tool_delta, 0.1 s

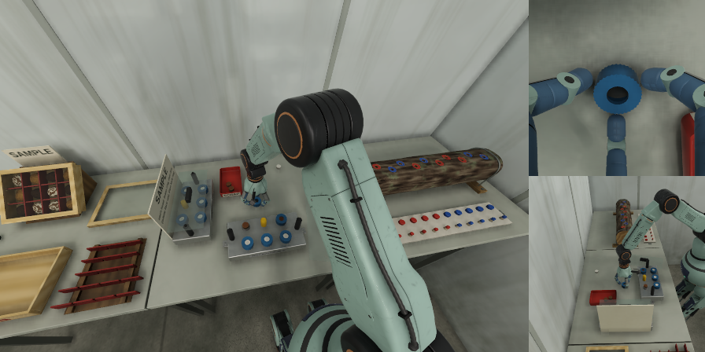R -34 674 448, 0 100 -1, -82 0 58, 47, tips 0 -32 146, 27 16 146, -28 15 146. Base. Camera 1519, 0 75 66, 100 0 0

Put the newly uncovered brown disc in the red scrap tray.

R509497468500500503501t500500500i500500500m500500500 B500500500
